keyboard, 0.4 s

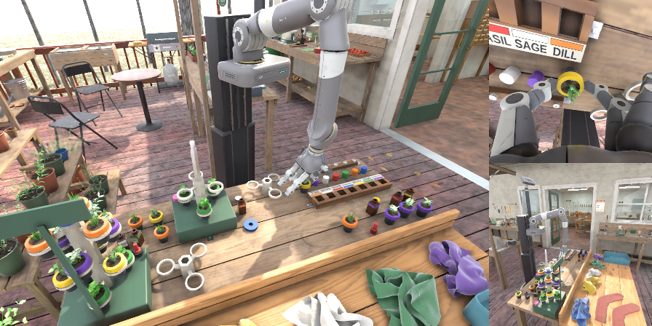R 248 686 871, -9 98 15, -88 0 -47, 48, tips 0 -37 176, 30 125 157, 0 34 178, -30 121 161. Base. Camera 1520, -1 55 83, 100 2 0

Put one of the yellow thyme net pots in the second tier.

> a12 r50 s6 q1 x17 thumb 0 8 -2 index 0 -10 8 middle 0 -9 -3 ring 0 -12 10
